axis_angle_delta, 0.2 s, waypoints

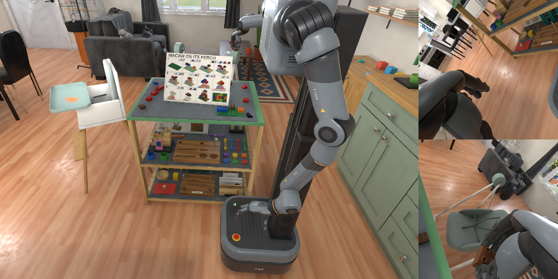R 183 -854 1057, -1 -1 -100, 58 -82 0, 25, tips 16 24 123, 25 65 125, 6 66 124, -13 42 57. L 112 261 615, 20 14 -97, -85 52 -9, 96, tips 17 13 122, 29 -106 123, 6 -107 125, -18 -107 121. Base. Camera 288 916 1520, 3 -81 -59, -100 -5 2

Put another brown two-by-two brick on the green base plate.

right position: 5.8 6.9 2.7; rotation: 0.02 0.00 1.00 22.4; gripper: 1.1; thumb: 0.4 3.1 -1.1; index: -0.1 -1.8 -0.6; middle: 0.0 -1.5 -0.6; ring: 0.0 -0.1 0.0
left position: 0.0 0.0 0.0; rotation: -0.18 -0.60 -0.78 0.4; index: 0.0 0.0 0.0; middle: 0.0 0.0 0.0
base: 0.0 0.0 0.0
